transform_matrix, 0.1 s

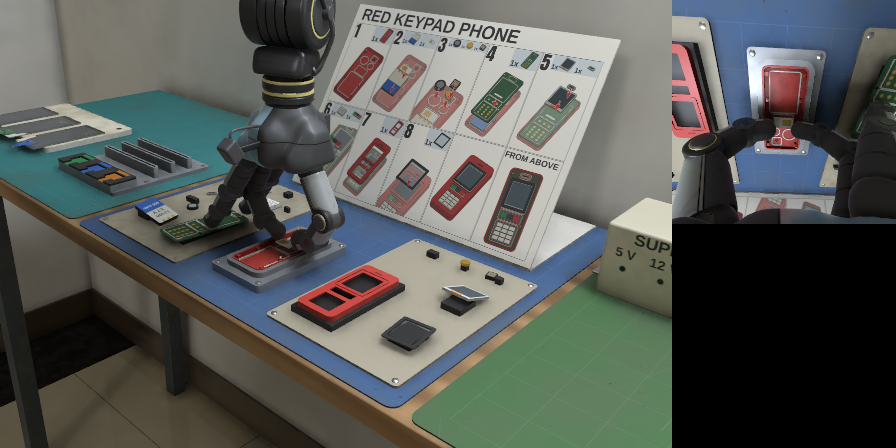R 682 -213 23, -1 0 -100, 33 94 0, 18, tips 0 -22 158, 30 114 166, 0 19 160, -30 115 165. Camera -11 -570 398, 84 35 -41, 40 -92 3
matrix: -0.943 0.334 -0.008 0.682 0.334 0.943 -0.002 -0.213 0.007 -0.005 -1.000 0.023; gripper: 0.018; thumb: 0.000 -0.022 0.158; index: 0.030 0.114 0.166; middle: 0.000 0.019 0.160; ring: -0.030 0.115 0.165

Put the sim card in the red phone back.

matrix: -0.943 0.333 -0.008 0.682 0.334 0.943 -0.002 -0.213 0.007 -0.005 -1.000 0.023; gripper: 0.016; thumb: 0.000 -0.021 0.157; index: 0.030 0.119 0.162; middle: 0.000 0.018 0.159; ring: -0.030 0.119 0.162
